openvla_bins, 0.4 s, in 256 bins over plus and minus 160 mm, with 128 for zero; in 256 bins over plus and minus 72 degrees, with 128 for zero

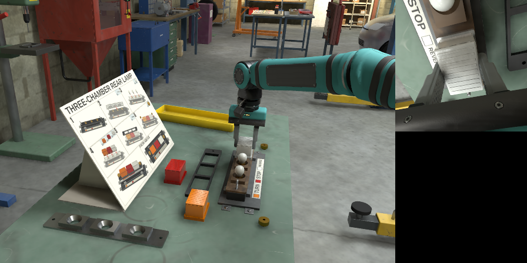R 151 39 1127, -3 92 39, -97 -11 19, 45. Camera 546, 3 -92 -39

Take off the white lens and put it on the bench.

125 83 119 128 128 128 82
